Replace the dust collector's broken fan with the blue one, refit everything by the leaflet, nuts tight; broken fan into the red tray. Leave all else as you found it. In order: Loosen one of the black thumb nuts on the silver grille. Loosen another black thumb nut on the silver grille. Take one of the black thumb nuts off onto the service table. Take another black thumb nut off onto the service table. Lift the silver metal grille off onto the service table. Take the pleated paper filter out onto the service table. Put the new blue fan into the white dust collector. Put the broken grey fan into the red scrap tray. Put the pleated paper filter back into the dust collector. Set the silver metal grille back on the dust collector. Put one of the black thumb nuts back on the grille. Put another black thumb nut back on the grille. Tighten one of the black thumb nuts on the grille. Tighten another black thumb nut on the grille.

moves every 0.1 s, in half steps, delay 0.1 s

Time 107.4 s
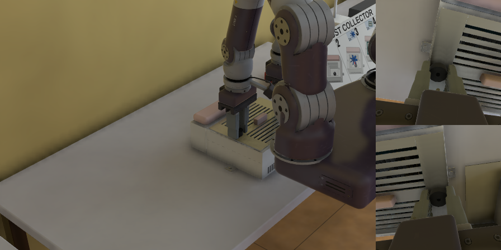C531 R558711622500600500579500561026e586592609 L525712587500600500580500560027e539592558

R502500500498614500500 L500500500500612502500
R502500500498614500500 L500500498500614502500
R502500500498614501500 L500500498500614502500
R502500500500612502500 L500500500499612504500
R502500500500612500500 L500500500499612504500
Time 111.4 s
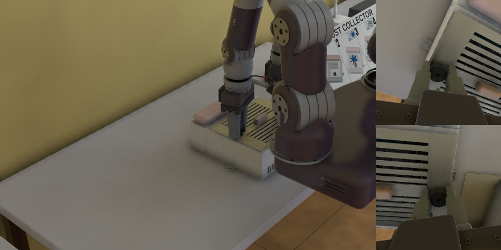C531 R558711622500600500556500583026e586592610 L525712587500600500556500583027e539592559

R502498500498614500500 L500500498500614500500
R502498500500614500500 L500500498500614502500
R502498500500614500500 L500500498500614502500
R502498500500614500500 L500500498500614502500
R502498500500614500500 L500500498500614502500
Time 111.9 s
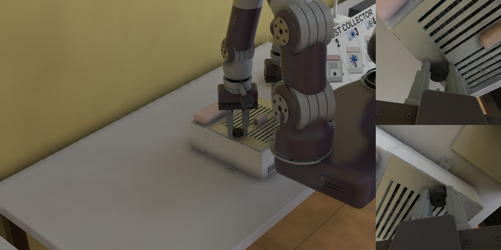C531 R558711622500600500599500489026e586592610 L525712587500600500599500489027e539592559

R502498500500612500500 L500500498500612502500
R502498500500612500500 L500500498500612502500
R500498498500612502500 L500500500499612504500
R500498498500614502500 L500500500501614504500
R500498500498614500500 L500500500501614502500
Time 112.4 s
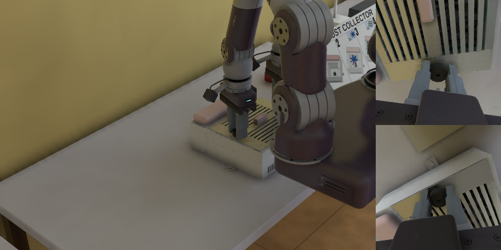C531 R558711622500600500538500407025e586592610 L525712587500600499537499407027e539592559

R500498500498588500500 L500500500501586502500
R500498500500542502500 L500500500502540500500
hold
hold
L500500500502500500500
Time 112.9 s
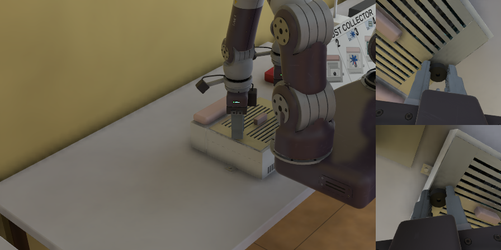C531 R558711622500600500487500401025e585592610 L525712587500600500487500401027e539592559

hold
hold
R500498500500500500511 L500500500502498500510
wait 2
L500498498500500500500
R502500499500474502500 L500498498500474500500
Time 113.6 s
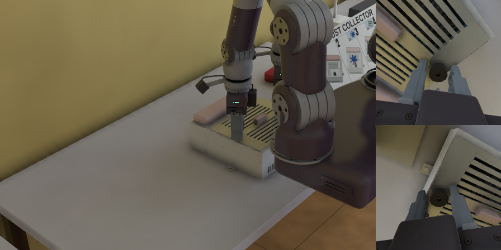C531 R558711622500600500487500401036e585592610 L525712587500600500487500401037e539592559

R502500499500428500500 L502498500500428500500
R500498498500396500500 L502498500500398500500
R500498498500388500500 L500498498502390500500
R500498500502386500500 L500498498502386500500
R500498498502386500500 L502498499500386500500
